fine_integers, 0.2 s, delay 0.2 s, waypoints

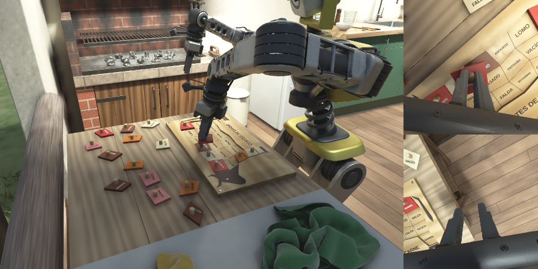R 315 -422 171, 24 -4 -97, -15 -99 0, 25. L 369 -17 81, 17 -18 -97, -74 -67 -1, 11. Base. Camera 613 746 498, -26 -84 -47, -95 30 0
31506,-42212,17068,30878,-2247,3807,2538,36925,-1677,8089,27650,-12230,3573,1067,0,0,0

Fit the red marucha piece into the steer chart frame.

31537,-42245,17094,30876,-2246,3812,2538,30439,-648,7817,29563,-7889,3690,724,16,-2,-8
